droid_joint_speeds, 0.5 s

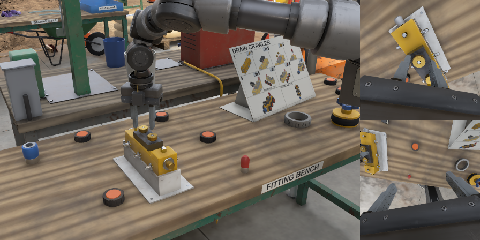R joints 144 -15 -134 79 -34 61 -165, 508 51 1248, 0 0 -100, 0 -100 0, 110. L joints 103 29 -126 73 -64 19 -111, 621 336 972, 0 0 -100, -91 -41 0, 40. Torso joints 798. Base. Camera -65 1060 1448, 55 -72 -42, -80 -60 -1

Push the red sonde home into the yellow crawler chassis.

[0.00, 0.00, 0.00, -0.01, 0.00, 0.00, 0.00, 0.00, 0.18, 0.15, 0.18, 0.73, -0.13, -0.14, 0.32, 0.45, 0.000, 0.000, 0.000, 0.000]
